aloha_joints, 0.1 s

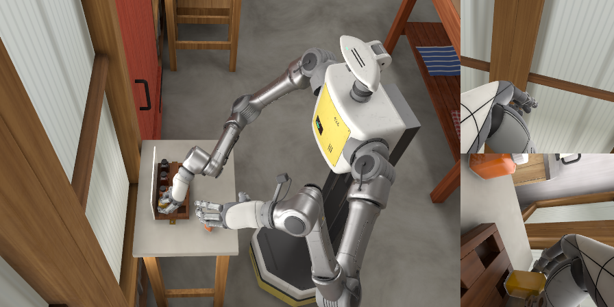R joints 33 20 -48 90 13 -43 -30, 725 -25 84, 70 -15 -70, 22 98 1, 26, tips 15 30 134, 25 72 135, 7 72 135, -11 47 60. L joints 47 61 9 125 79 -88 80, 586 282 610, 20 -73 -66, -98 -18 -9, 104, tips 9 10 133, 25 -112 135, 7 -113 135, -11 -113 131. Torso joints 911. Camera 755 815 1640, -18 -54 -82, -97 25 5
[0.817, 1.067, 0.162, 2.184, 1.382, -1.539, 1.400, 1.00, 0.009, 0.010, 0.133, 0.025, -0.112, 0.135, 0.007, -0.113, 0.135, -0.011, -0.113, 0.131, 0.577, 0.345, -0.835, 1.565, 0.231, -0.759, -0.520, 0.25, 0.015, 0.030, 0.134, 0.025, 0.072, 0.135, 0.007, 0.072, 0.135, -0.011, 0.047, 0.060, 0.911]

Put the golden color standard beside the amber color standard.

[0.818, 1.067, 0.161, 2.184, 1.382, -1.539, 1.400, 1.00, 0.009, 0.010, 0.133, 0.025, -0.112, 0.135, 0.007, -0.113, 0.135, -0.011, -0.113, 0.131, 0.575, 0.352, -0.843, 1.556, 0.240, -0.731, -0.535, 0.11, 0.016, 0.059, 0.123, 0.023, 0.057, 0.130, 0.006, 0.058, 0.130, -0.011, 0.047, 0.060, 0.911]
